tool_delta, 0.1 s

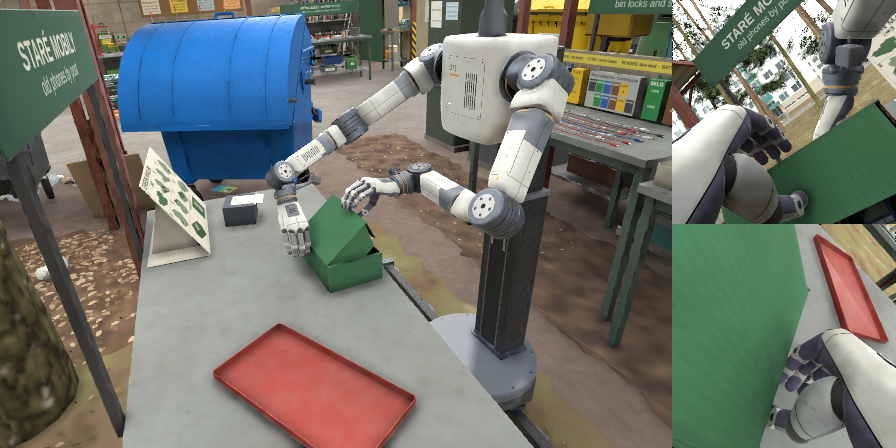R -138 639 1130, 0 100 0, 36 0 -93, 23, tips 15 28 125, 21 65 125, 4 66 125, -13 66 122, -27 68 109. L 14 530 1147, -67 68 -29, 63 73 27, 44, tips 15 -17 124, 21 -76 126, 4 -76 125, -12 -77 121, -28 -79 109. Base. Camera 1499, -3 45 89, 100 6 0

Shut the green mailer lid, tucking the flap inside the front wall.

R499500500500500500499t500500499i500500500r500500500l500500500 L499508515500500500501t499501500l501500500 B500500500
